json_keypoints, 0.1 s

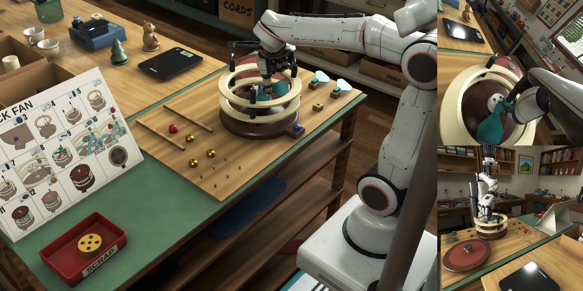R 542 -116 133, 0 -6 -100, 60 -80 5, 0, tips 18 51 176, 24 82 177, 9 64 90, -14 60 80, -31 59 73. Base. Camera -240 860 883, 56 -54 -62, -71 -70 -3
{"arm": {"points": [542.4, -108.5, 252.6, 536.3, -107.7, 132.3, 548.6, -123.9, 133.3], "thumb": [18.2, 51.0, 176.4], "index": [23.6, 81.8, 177.3], "middle": [9.1, 63.6, 89.9], "ring": [-14.4, 60.4, 80.4], "little": [-31.0, 58.8, 72.9]}, "base": [0.0, 0.0, 0.000]}

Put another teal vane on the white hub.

{"arm": {"points": [543.3, -103.6, 252.1, 535.3, -101.1, 132.0, 543.2, -119.5, 132.7], "thumb": [19.6, 56.9, 174.9], "index": [24.2, 76.5, 175.7], "ring": [-14.6, 60.8, 80.0], "little": [-30.4, 58.7, 72.9]}}
